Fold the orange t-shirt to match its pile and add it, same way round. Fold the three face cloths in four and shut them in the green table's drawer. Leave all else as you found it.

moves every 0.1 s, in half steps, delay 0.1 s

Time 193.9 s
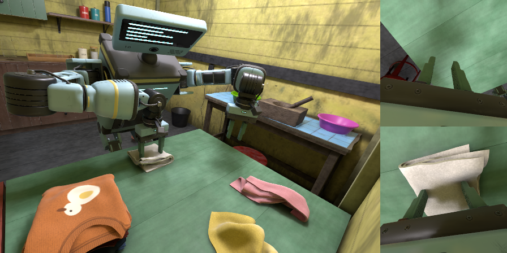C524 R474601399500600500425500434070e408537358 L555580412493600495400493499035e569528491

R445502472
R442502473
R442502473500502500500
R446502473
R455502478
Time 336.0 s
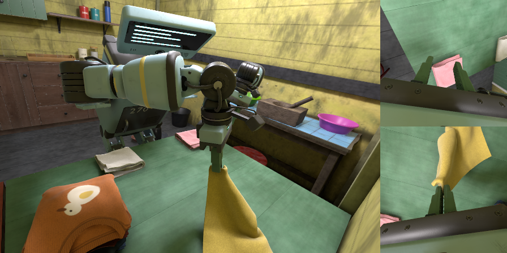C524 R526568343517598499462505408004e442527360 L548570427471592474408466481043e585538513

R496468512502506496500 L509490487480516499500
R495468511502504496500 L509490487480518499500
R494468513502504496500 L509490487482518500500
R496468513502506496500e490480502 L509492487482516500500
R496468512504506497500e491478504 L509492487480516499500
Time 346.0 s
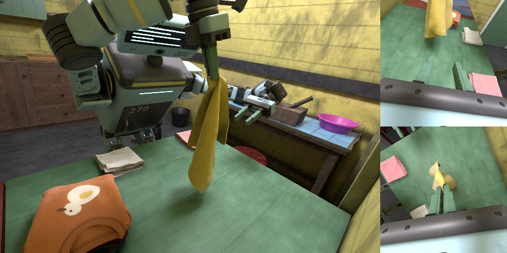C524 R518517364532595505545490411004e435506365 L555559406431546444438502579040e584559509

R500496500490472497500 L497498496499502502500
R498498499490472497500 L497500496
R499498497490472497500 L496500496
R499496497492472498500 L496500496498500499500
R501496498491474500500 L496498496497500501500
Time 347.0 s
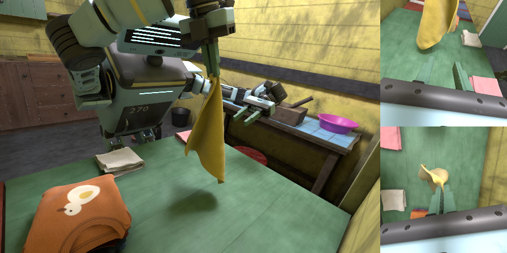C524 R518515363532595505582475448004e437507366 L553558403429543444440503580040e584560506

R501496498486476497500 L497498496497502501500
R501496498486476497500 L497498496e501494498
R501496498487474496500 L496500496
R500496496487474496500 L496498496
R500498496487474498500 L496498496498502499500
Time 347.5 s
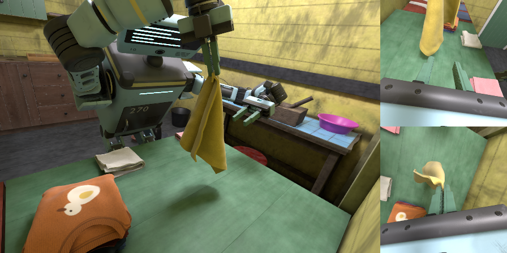C524 R518514363535594500591466476004e436507365 L552558402428543445440504580040e584559505

R502498496487474498500 L497498496497502501500
R502498496487476496500e492496498 L497500496
R502496496487476496500 L497500496
R501496498486474497500 L496498496
R501496498486474497500 L496498496497502501500
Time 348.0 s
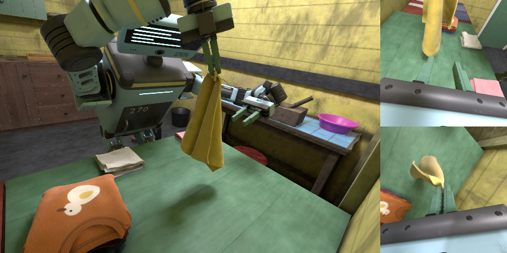C524 R518514362537593497593463502004e435507365 L551558401428542445441504581040e584559504

R502496496487474496500 L497500496
R502496496487476496500 L497500496
R502498496483478498500 L497498496
R502498496479482498500 L497498496499502502500
R501496498476486499500 L497498496
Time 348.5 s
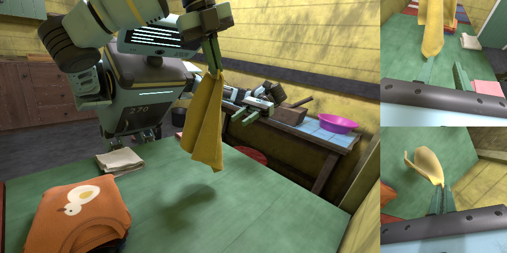C524 R519513361540591492589463526004e434508364 L550557400427541445442505581040e584560503

R501496498474488498500 L496500496
R503496499474488498500 L496498496498500499500
R504496497474488498500e488490501 L496500496
R505496498474488498500 L496500496497502501500
R504496497474488498500 L497500496
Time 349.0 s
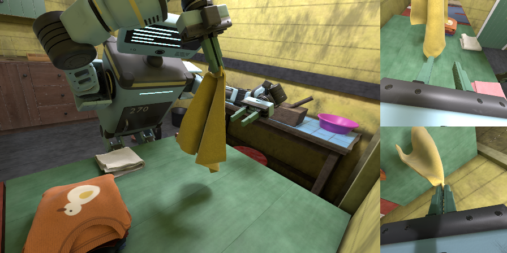C524 R519512360543587475584470544004e432506364 L549557399426540445443506582040e583560501

R504498497474488498500 L497500496
R503496499473488500500 L497498496
R504496500473488500500 L496498496499502502500
R504496500472488497500 L497498496
R504498500474488498500 L497500496497500501500
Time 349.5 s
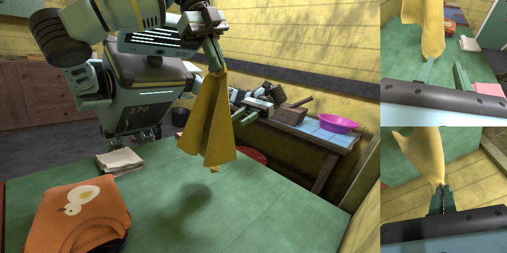C524 R521511360548578460578483560004e429505364 L548557398425538446444506582040e583561500

R504496500474488498500 L496498496
R504496500474488498500e497512492 L496500496
R504498500474488498500 L496500496500502500500
R504498500480484499500 L497500496499502502500
R504496500487478498500 L497498496
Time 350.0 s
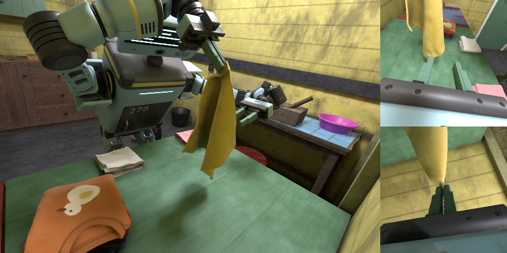C524 R522510360555566448570498571004e427507362 L547557396424537446444507583040e583561499

R504498502496474500500 L497498496
R504498502500470500500 L496500496498502499500
R505496503500470500500 L497500496
R507498504500470500500 L497500496499502502500
R509498504500470500500 L496498496
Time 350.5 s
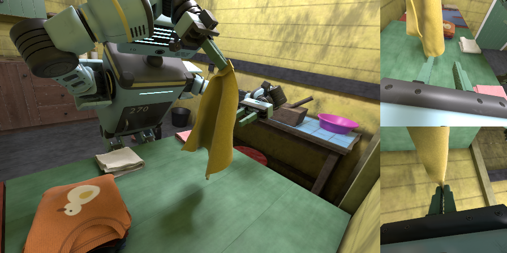C524 R523509360566564462550500587004e423511359 L547556395424536446445508583040e582562498

R507498504500470500500 L496500496
R507498504501472498500 L496498496497500501500
R509498504501472498500 L497498496
R509498504500474500500 L497500496
R507498504500476500500 L497500496498502499500
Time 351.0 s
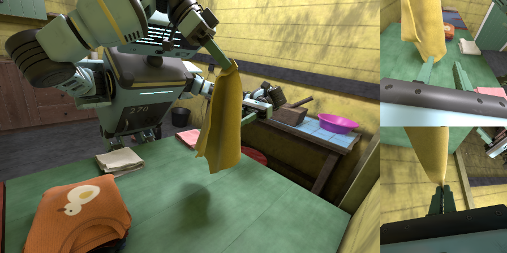C524 R525509362574564481525500597004e422516356 L546556394423535446445508583040e582562496

R504500504500482500500
R504498502500488500500 L499498497
hold
R500500500500498500500 L500500500
R500502500
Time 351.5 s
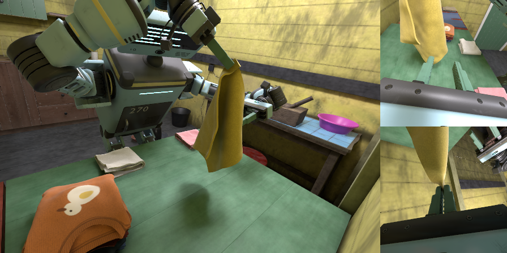C524 R526508362576564490513500599004e423518356 L545556394423535447446509584040e582562495

hold
hold
hold
hold
hold
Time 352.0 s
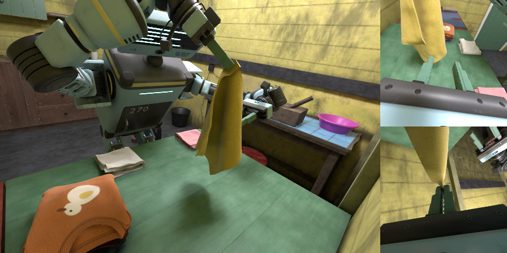C524 R526509362576564490513500599004e423519356 L545556394423535447446509584040e582562495

hold
hold
hold
hold
hold
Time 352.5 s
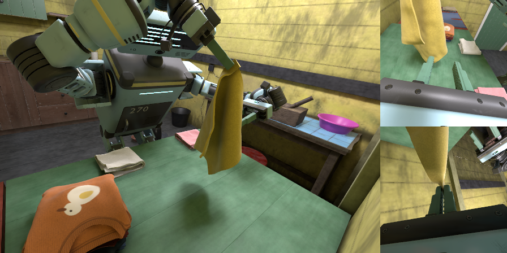C524 R526509362576564490513500599004e423519356 L545556394423535447446509584040e582562495

hold
hold
hold
hold
hold
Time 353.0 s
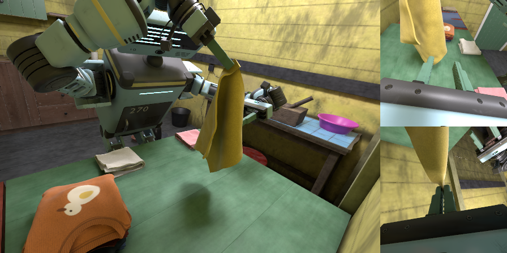C524 R526509362576564490513500599004e423519356 L545556394423535447446509584040e582562495

hold
hold
hold
hold
hold
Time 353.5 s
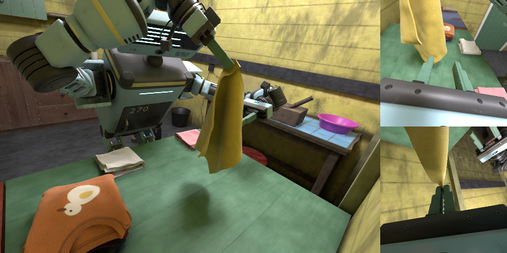C524 R526509362576564490513500599004e423519356 L545556394423535447446509584040e582562495

hold
hold
hold
hold
hold
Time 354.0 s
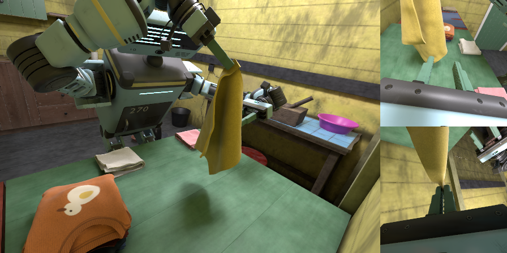C524 R526509362576564490513500599004e423519356 L545556394423535447446509584040e582562495

hold
hold
hold
hold
hold
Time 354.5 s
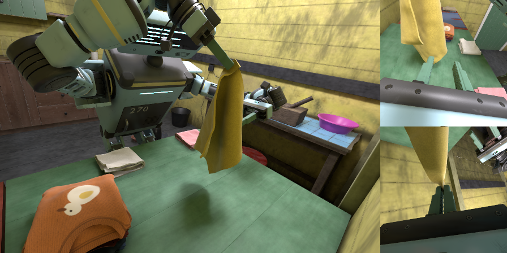C524 R526509362576564490513500599004e423519356 L545556394423535447446509584040e582562495

hold
hold
hold
hold
hold
hold
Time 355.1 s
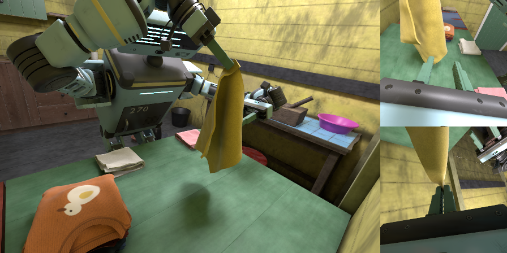C524 R526509362576564490513500599004e423519356 L545556394423535447446509584040e582562495

hold
hold
hold
hold
hold
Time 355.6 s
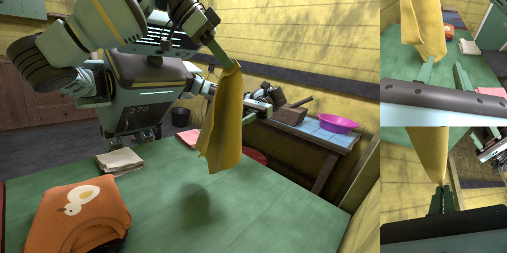C524 R526509362576564490513500599004e423519356 L545556394423535447446509584040e582562495

hold
hold
hold
hold
hold
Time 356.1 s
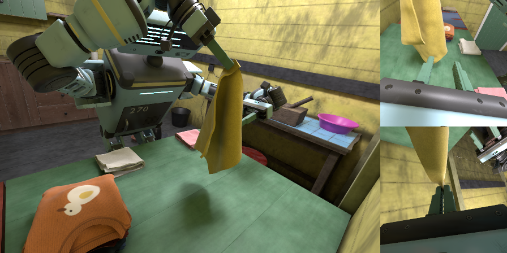C524 R526509362576564490513500599004e423519356 L545556394423535447446509584040e582562495

hold
hold
hold
hold
hold
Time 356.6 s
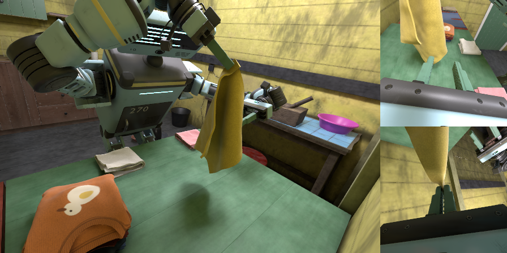C524 R526509362576564490513500599004e423519356 L545556394423535447446509584040e582562495

hold
hold
hold
hold
hold
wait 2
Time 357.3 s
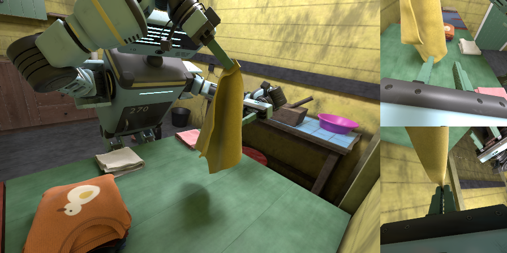C524 R526509362576564490513500599004e423519356 L545556394423535447446509584040e582562495

hold
hold
hold
R500500500500502500500 L499500497501496503500
R498500499500506500500 L498498495501494503500
R497500501500508500500 L496498489499490502500
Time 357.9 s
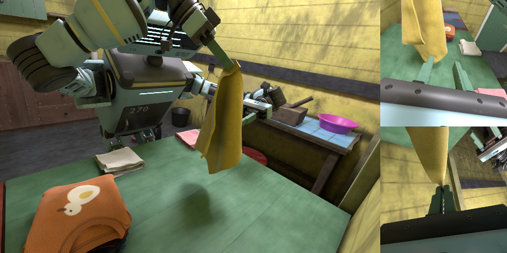C524 R526509362576564489514500599004e423519356 L545556393423534446445508583040e582563496

R496500500500512500500 L496498487501486503500
R496500500498514499500 L495498484501482503500
R496498500498516499500 L495498484501482503500e504490513
R494498499500518500500 L493498483502482505500
R494500499502518501500e496482507 L494498481502480505500
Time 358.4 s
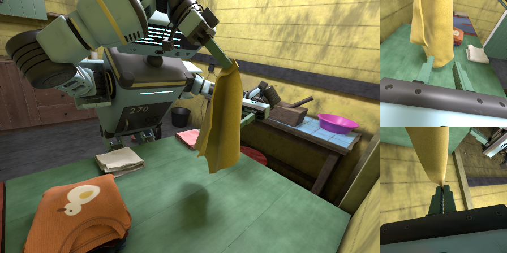C524 R525508362574564478529500596004e423516356 L543555389432532434432505573040e583561498

R496500498500518500500 L494498481501480503500
R496500500500518500500 L493496483501480503500
R496500500500516500500 L494496481500480504500
R494500499500516500500 L494500481500480504500
R495500497500518500500 L494498481503480504500
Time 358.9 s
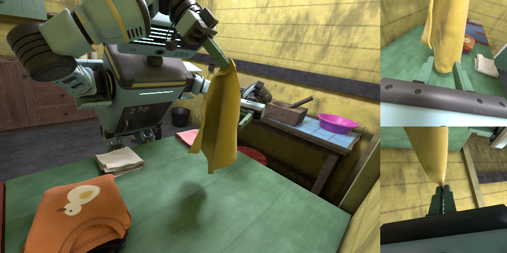C524 R524509362569564467544500590004e423513358 L542555384445530422419502559040e583559500

R496500500499518502500 L494496481503480504497
R496500500499518502500 L494498481501480503500
R496500500500518500500 L496500482501480503500
R496500500500518500500 L496498482503482504500
R494500499500516500490 L494498481502482505500e499464493
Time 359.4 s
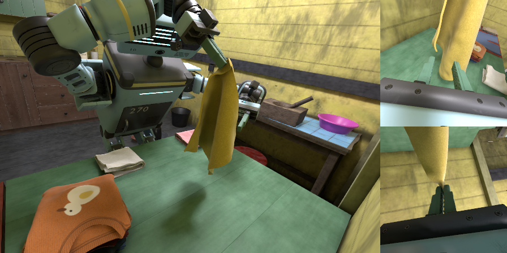C524 R523509362563564456557500582004e424510360 L540554379457530415410499544037e584553499

R495500497500516500500 L493498483500480504500e498466490
R495500497500518500500 L493498483501480503500
R496502500500518500500 L494498481503480504500
R496498500500518500500 L496496482502480505500
R495500497500518500500 L496498482500480504500
